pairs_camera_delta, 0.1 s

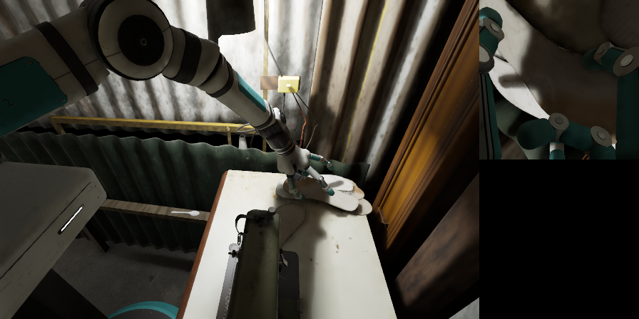R 219 77 760, 54 71 46, -49 -18 85, 93, tips 0 -90 147, 48 -14 147, -12 -17 93, -33 40 148, -85 -28 147. Camera 589, -6 -78 -63

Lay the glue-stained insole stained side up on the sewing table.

position x=-1 y=-7 z=-6 grip=-15 thumb thumb_x=+0 thumb_y=+0 thumb_z=+0 index index_x=-12 index_y=+8 index_z=-3 middle middle_x=+0 middle_y=+0 middle_z=+0 ring ring_x=+9 ring_y=-7 ring_z=-2
